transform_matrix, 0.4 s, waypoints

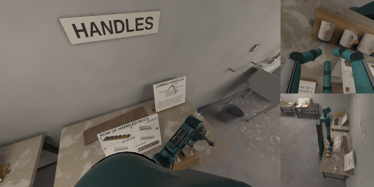R 182 -413 186, -5 6 -100, 21 98 5, 31, tips 0 -24 153, 20 12 152, -20 12 152. Base. Head -22 48. Camera 102 -30 892, 62 -25 -74, -37 -93 0
matrix: -0.977 0.207 -0.050 0.182 0.204 0.977 0.062 -0.413 0.061 0.050 -0.997 0.186; gripper: 0.031; thumb: 0.000 -0.024 0.153; index: 0.020 0.012 0.152; middle: -0.020 0.012 0.152
base: 0.000 0.000 0.000
head: -0.383 0.839

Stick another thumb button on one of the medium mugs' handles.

matrix: -0.993 -0.021 -0.120 0.342 -0.030 0.997 0.073 -0.377 0.118 0.076 -0.990 0.208
